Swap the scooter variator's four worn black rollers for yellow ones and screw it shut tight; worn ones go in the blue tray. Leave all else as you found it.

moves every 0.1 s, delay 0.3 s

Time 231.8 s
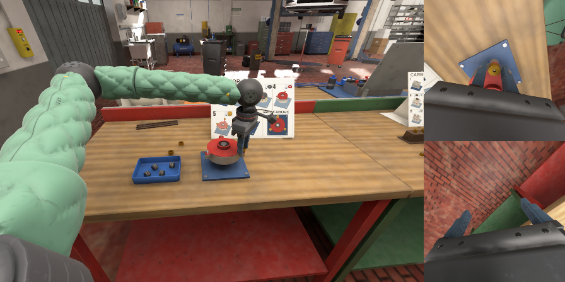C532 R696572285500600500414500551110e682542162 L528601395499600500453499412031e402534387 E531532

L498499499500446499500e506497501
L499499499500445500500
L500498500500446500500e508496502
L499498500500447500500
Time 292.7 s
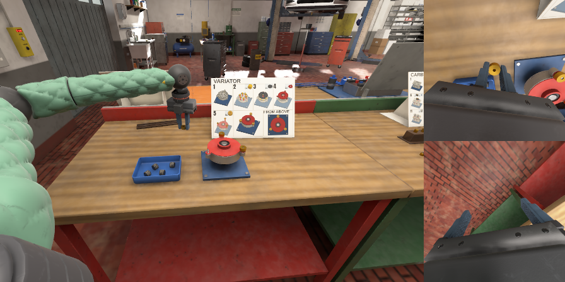C532 R696571285500600500414500551110e683542162 L469597431500600501596500474023e361546364 E531532

L530499454499458500500
L529504456500458499500
L527507460500458499500
L520511469499459499500e516496511
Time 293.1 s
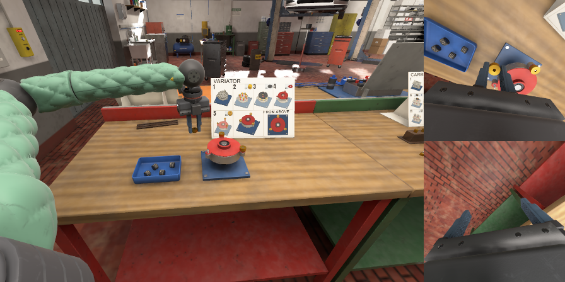C532 R696571286500600500414500551110e682542162 L484590409499600500590500543023e364542366 E531532

L513512478499463500500
L506508489500477500500
L501504496
L499501498
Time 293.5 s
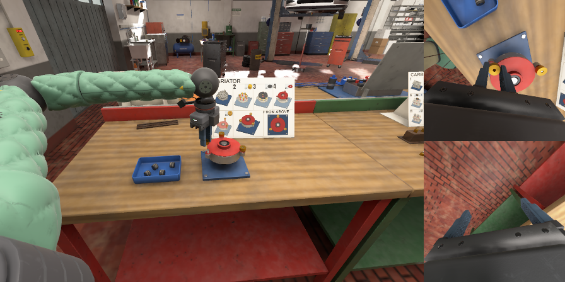C532 R696571286500600500414500551110e682542162 L495593394500600500549500587023e370540371 E531532

hold
hold
hold
L499500500500499500500
L499502500
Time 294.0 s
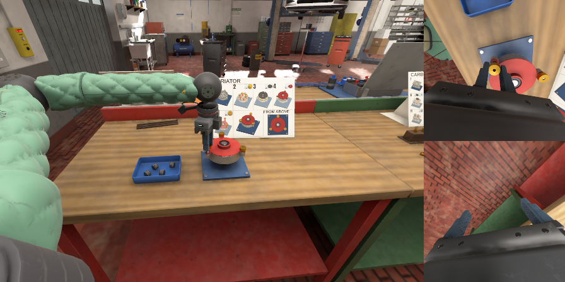C532 R696571285500600500414500551110e682542162 L496595392500600500537500593023e371540371 E531532

L499504500
L499504500500500499500
L498503500
L499503500
L499504500
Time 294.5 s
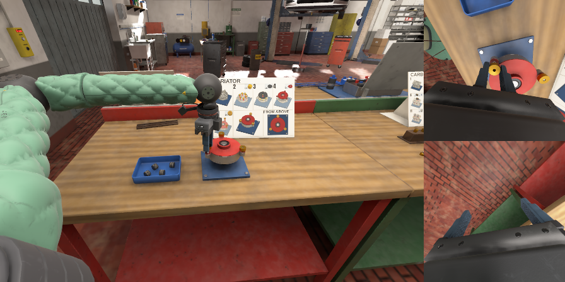C532 R696571285500600500414500551110e682542162 L496597392499600500536500593023e371541372 E531532

L499504499
L499502499
hold
hold
